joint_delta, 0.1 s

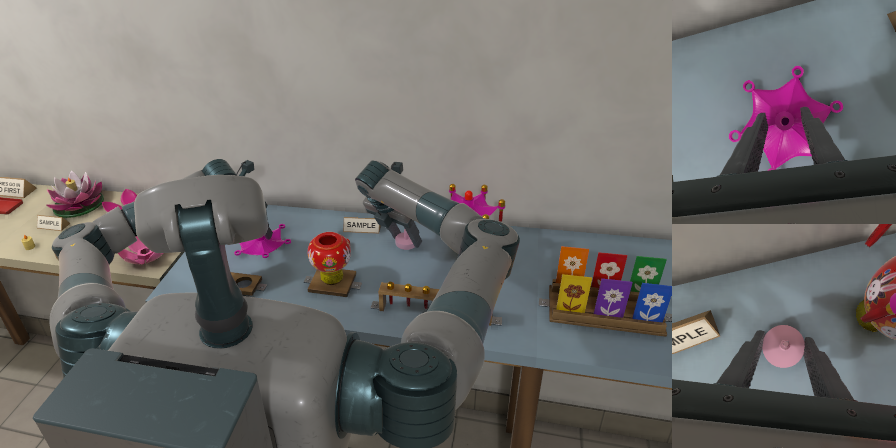R joints 81 15 -81 72 -128 90 81, 811 -106 26, 41 -20 -89, -44 -90 1, 56. L joints 74 45 -70 93 -117 78 38, 762 290 37, 44 -6 -90, -14 -99 0, 48. Torso joints 573. Base. Camera -435 -322 928, 79 26 -56, 26 -96 -8

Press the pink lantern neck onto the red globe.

R514506506520508513498490 L500500500500500500500500 B500500500
